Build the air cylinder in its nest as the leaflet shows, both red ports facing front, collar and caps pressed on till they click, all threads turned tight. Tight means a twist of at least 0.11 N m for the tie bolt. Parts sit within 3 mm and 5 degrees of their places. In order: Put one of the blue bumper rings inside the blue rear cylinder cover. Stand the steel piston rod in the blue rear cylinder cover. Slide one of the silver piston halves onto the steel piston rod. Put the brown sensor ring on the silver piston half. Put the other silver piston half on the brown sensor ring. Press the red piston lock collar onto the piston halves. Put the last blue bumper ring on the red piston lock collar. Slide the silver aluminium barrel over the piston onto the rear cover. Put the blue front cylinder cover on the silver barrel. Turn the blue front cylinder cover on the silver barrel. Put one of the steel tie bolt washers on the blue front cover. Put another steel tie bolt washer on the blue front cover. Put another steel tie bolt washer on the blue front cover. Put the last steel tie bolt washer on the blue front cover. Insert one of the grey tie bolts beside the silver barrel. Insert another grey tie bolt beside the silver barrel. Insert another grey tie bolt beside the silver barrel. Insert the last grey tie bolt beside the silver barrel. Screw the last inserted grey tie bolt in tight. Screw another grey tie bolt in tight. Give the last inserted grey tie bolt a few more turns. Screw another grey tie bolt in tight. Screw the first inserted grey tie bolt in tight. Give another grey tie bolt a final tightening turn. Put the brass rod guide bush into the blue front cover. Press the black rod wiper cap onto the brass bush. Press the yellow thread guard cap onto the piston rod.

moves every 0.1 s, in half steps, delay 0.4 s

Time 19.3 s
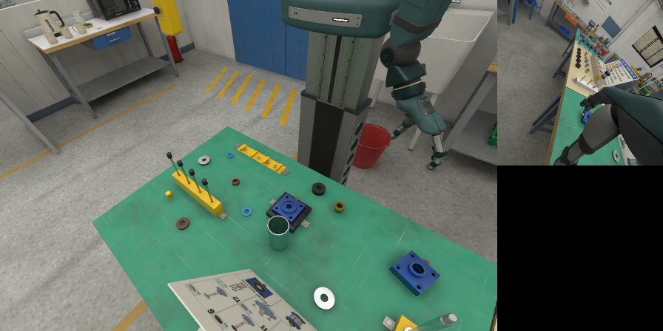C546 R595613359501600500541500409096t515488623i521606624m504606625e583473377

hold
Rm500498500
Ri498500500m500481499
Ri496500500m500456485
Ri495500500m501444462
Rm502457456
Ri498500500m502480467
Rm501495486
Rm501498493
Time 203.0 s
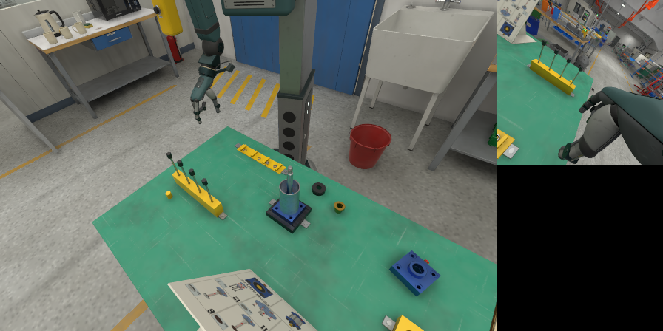C546 R452626436510599489428500431049t516503625i516590626m506544574e462486461

B494500492
B485500480
B475501465
B465502452
B456502442
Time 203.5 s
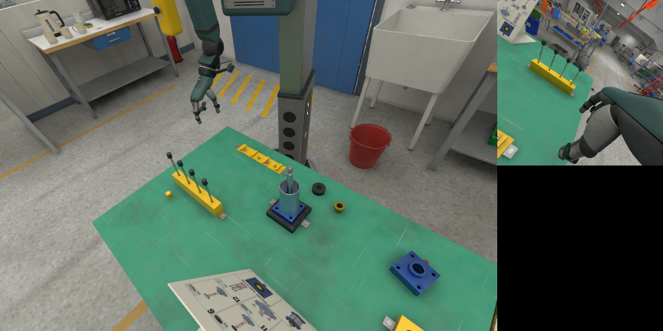C546 R451626436510599489427500431049t516503625i516590626m506544574e462486461

R500500502 B450503435
B446503428
B445504427
B445504428
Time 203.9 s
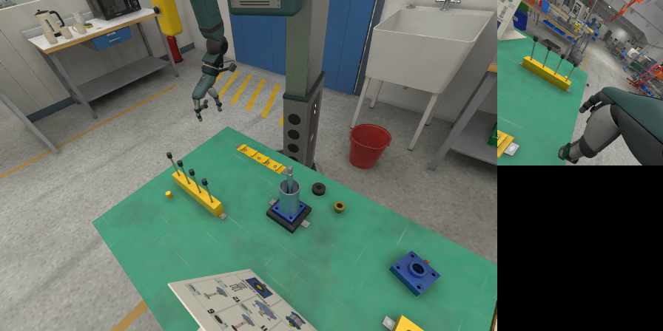C546 R453626440509599488420500440049t516503625i516590626m506544574e466486463

B448503432
B453503439
B460502447
B469502459
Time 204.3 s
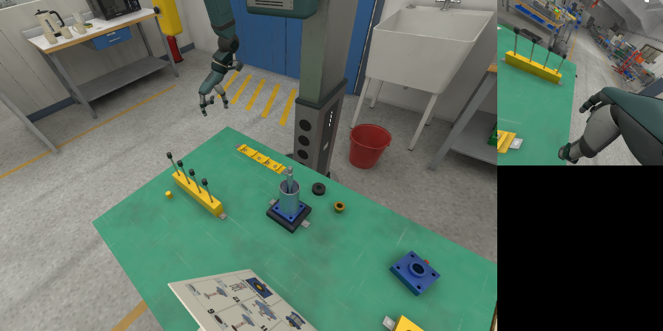C546 R458626446506599487409500459049t516503625i516590626m506544574e475487466

R498500500 B479501472
B490501487
B496501501
B496501511
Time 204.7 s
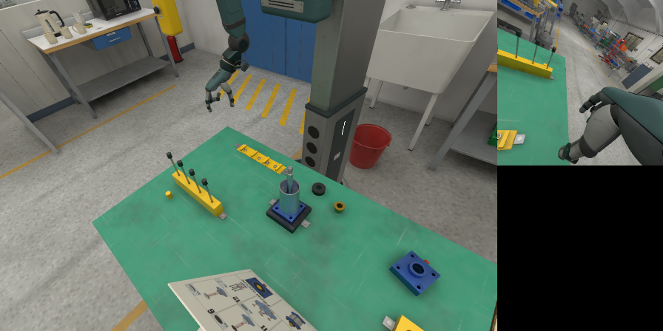C546 R463626449504599486403500475049t516503625i516590626m506544574e483487466

B491500521
R504500496 B487500531
B483500541
R502500498 B479500550
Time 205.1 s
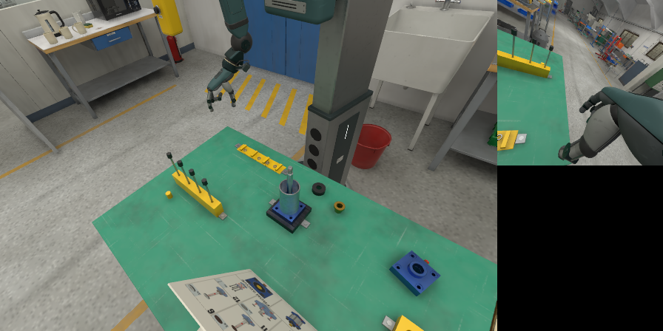C546 R464626449503599486402500479049t516503625i516590626m506544574e486487465

B475499558
B472499566
R502498498 B470498573
B467498579
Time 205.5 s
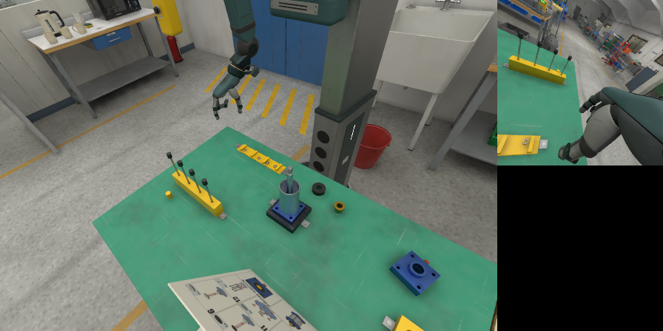C546 R472626434505599486405500469049t516503625i516590626m506544574e491487454

B466498581
R502500500 B465497583
B464497586
B464497584
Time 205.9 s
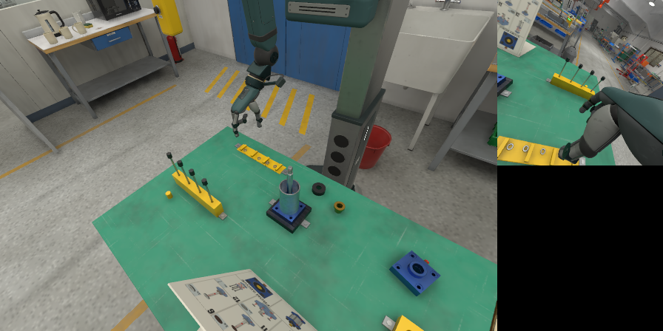C546 R492626407507599487413500451049t516503625i516590626m506544574e506487432

B465497582
B466497580
B467497575
B470498568
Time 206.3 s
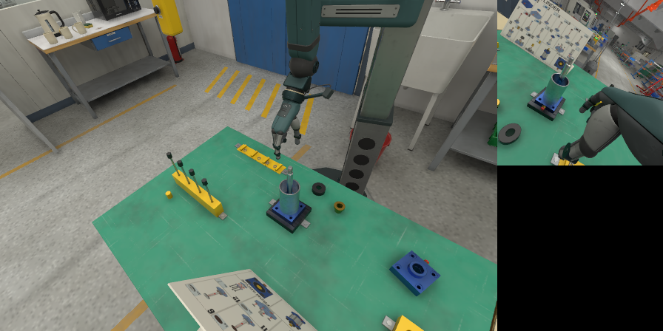C546 R524626379510599489427500431049t516503625i516590626m506544574e531487407

B473498561
B476498555
B479498547
B483499536
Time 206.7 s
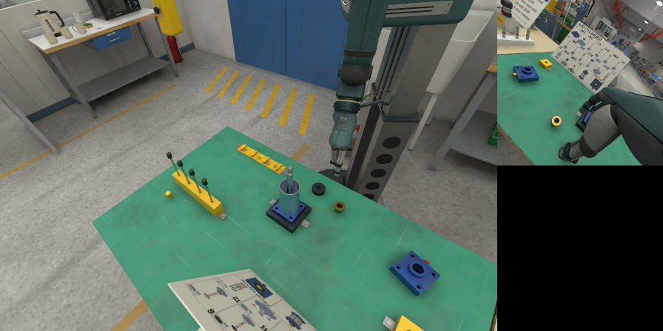C546 R555626363512599492443500418049t516503625i516590626m506544574e561487390

R498498502 B488499526
B492499517
R496500500 B496499509
hold
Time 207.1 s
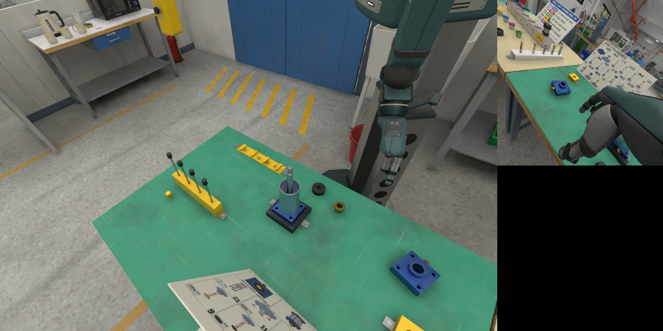C546 R583626354514599494458500409049t516503625i516590626m506544574e584487382

hold
hold
hold
hold
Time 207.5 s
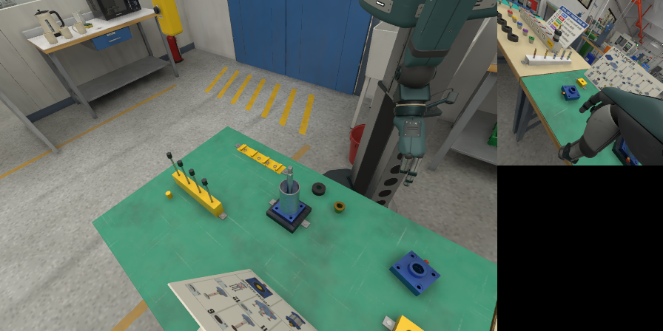C546 R593626352514599495463500407049t516503625i516590626m506544574e592486380

R494506476t500508500i500491500 B500500500
R489514450t500510500i500489500
R485522428t500510500i500489500
R483526414t500501500i500499500
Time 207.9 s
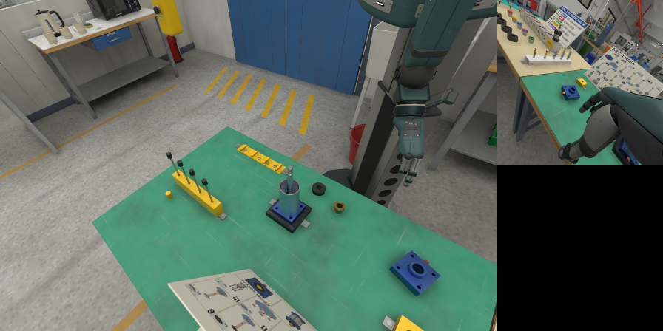C546 R593626352514599494463500407049t516503625i516590626m506544574e592487380

R481528406t500509499i500491499m500500498
R479528406t500502500i500499500m500500501
R479526406t500503500m500500501
R479526406m500500501
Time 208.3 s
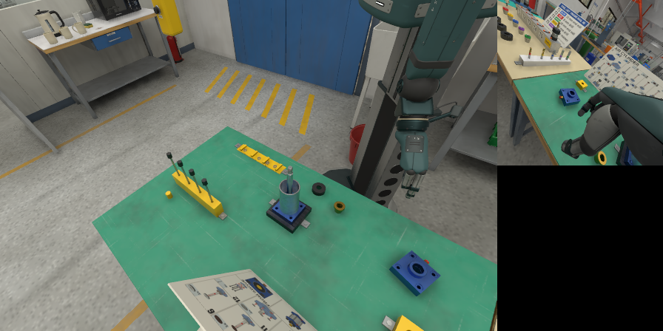C546 R591629343514599495463500407035t516512625i516580626m506544574e592489379

R481526408
R481526414
R485520432
R489512454
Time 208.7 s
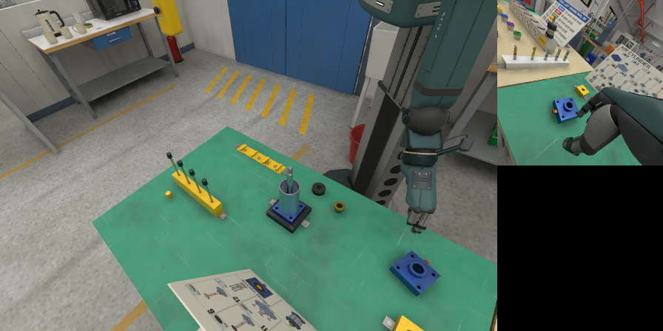C546 R587635322514599495463501407029t515516625i516577626m506544574e592499377

R494504476
hold
hold
hold
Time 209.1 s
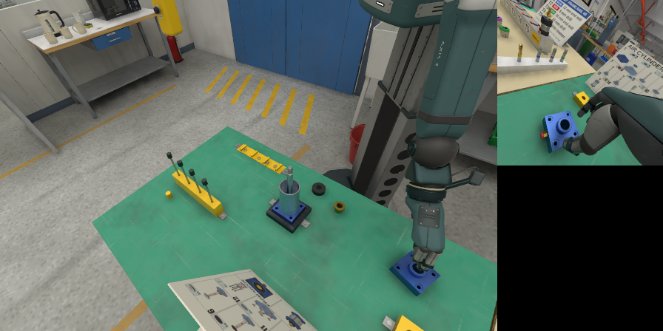C546 R584641304514599495463501407030t515516625i516578626m506544574e592511375

R502516496
R504534492
R506542492500498500500
R506540494
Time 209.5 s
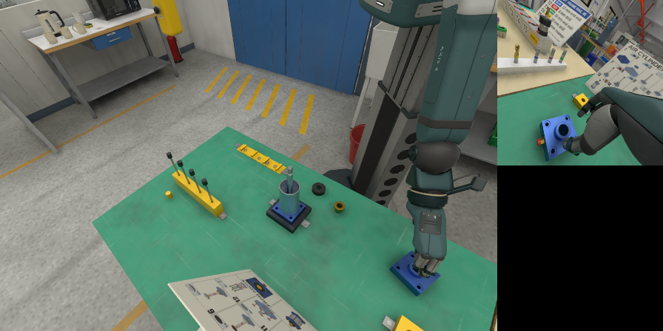C546 R583641301514599495463500407030t515516625i516578626m506544574e592514375

R506532496
R504522498
R502512500
hold
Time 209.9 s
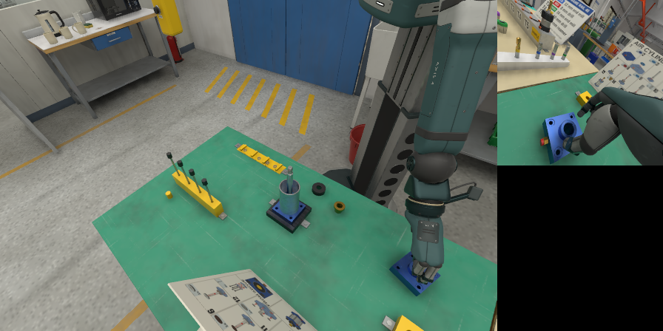C546 R584648299514599495464501407030t515516625i516578626m506544574e592520375

hold
hold
Rt500506500i500495500
hold
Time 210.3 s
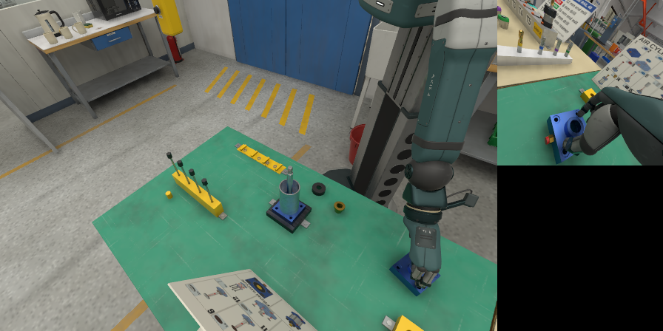C546 R585653299514599495464500407030t515516625i516578626m506544574e593526376

Ri500495500
Rt500505500i500494500
Rt500500499i500494500
Ri500494500
Rt500499500i500494500
Rt500507499i500494498
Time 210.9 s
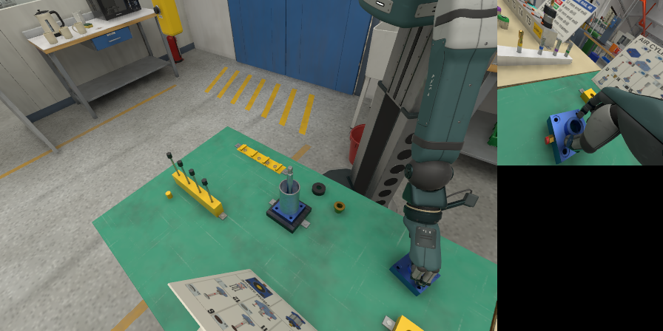C546 R585653299514599495464500407024t515520625i516574626m506544574e593526376

Rt501520496i502483495m500500497
Rt503531491i504473489
Rt503533489i505470487m500500497
Rt503533489i505469487m500500497
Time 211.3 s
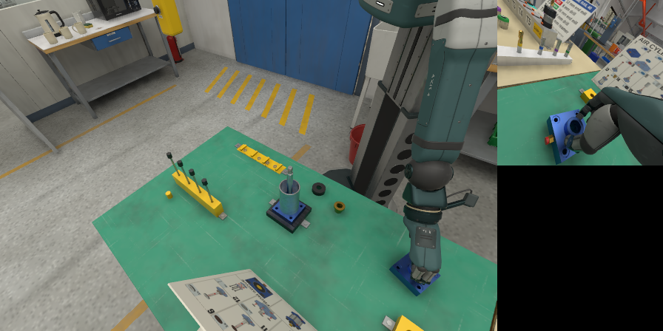C546 R585653299514599495464500407021t515520624i516568626m506544574e593526376

Rm500500497
Rm500500497
Rm500500497
R500494500
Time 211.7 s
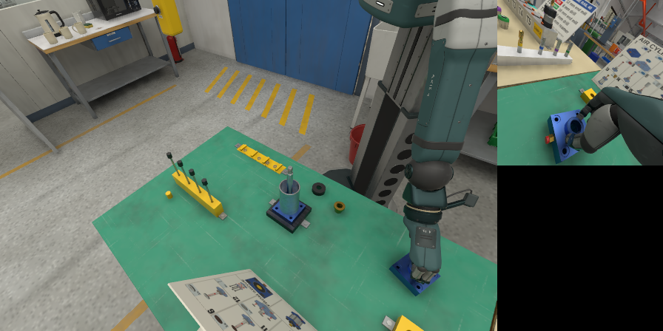C546 R585653299514599495464500407017t515523624i515566625m506544571e593526376

R500488500m500500497
R498472502
R494456504m500500497
R480438514500502500500
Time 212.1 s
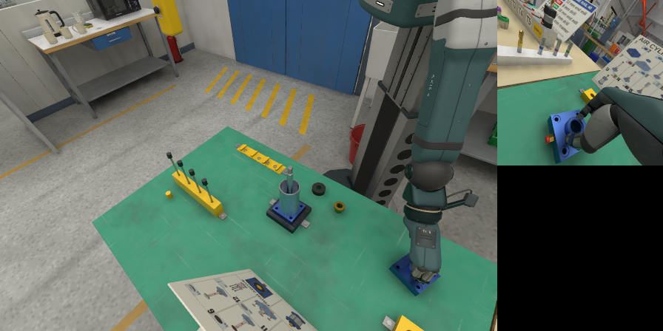C546 R585653299514599495464500407017t515523624i515566625m507544567e593526376

R460428530500508500500
R444422543500512500500m500501499
R433424551500514500500
R429424553500514500500
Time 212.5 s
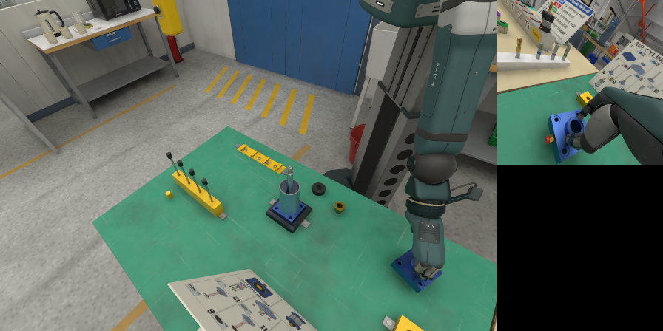C546 R584646299514599494463500407017t515523624i515566625m507544564e592521375

R429426553502516500500
R427428551502516500500
R427428553502516500500
R427426553502516500500
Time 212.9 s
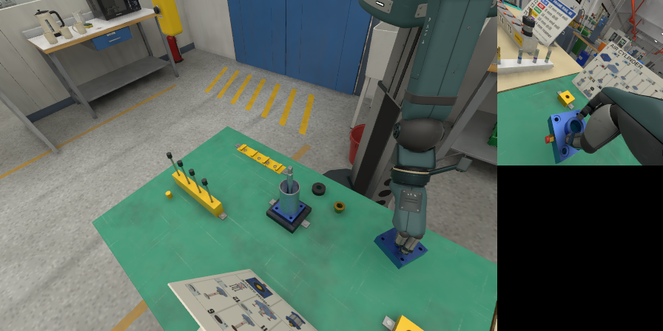C546 R572630308513599492455499411018t515523624i515566625m507545563e586502377

R427426553502516500500
R425430555500518500500
R421434557500518500500
R419440559502520500500
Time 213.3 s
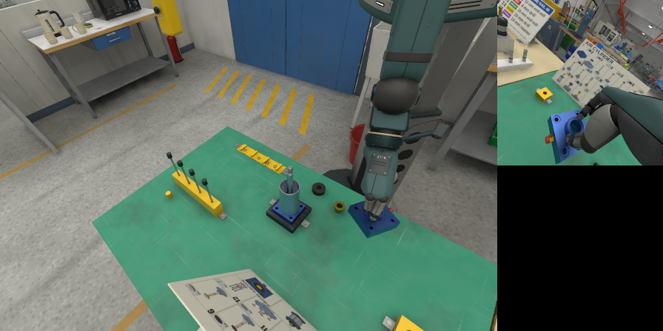C546 R557615319512599491445499416018t515523624i515566625m507545563e578486384

R415448563502520500500
R413462565502520500500
R411480565500522500500
R421496557500520500500
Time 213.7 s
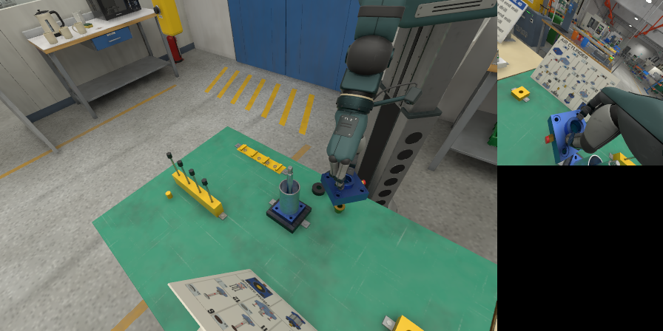C546 R541600330511599489435499424018t515523624i515566625m507545563e572472394

R440506543500514500500
R462508528502508500500
R484504514
hold
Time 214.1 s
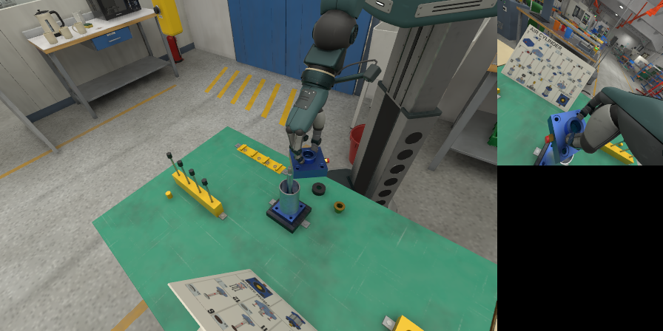C546 R523594343510599488423500436018t515523624i515566625m507545563e565466403

hold
R498498502
hold
hold
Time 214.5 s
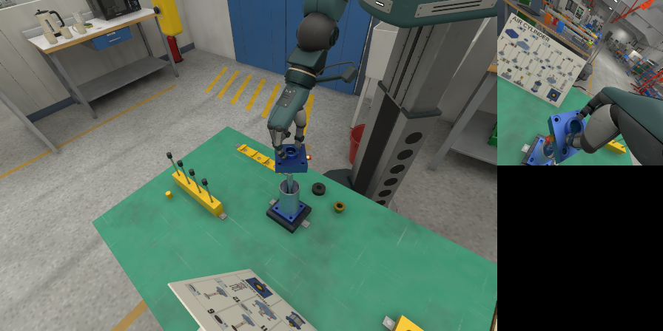C546 R516596347509599488420500439018t515523624i515566625m507545563e560467406

R500496502
hold
hold
hold
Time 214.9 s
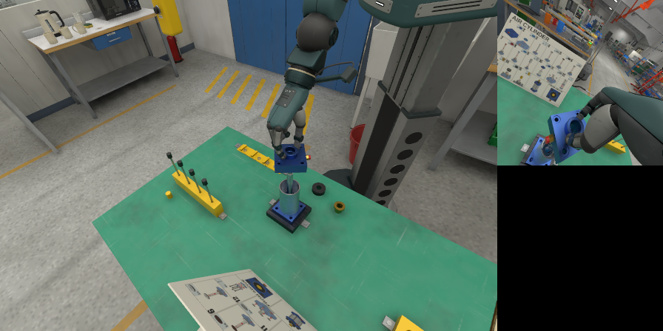C546 R516596348509599488420500439018t515523624i515566625m507545563e560467406

R500512500
R500528500
R502534500
R502534502
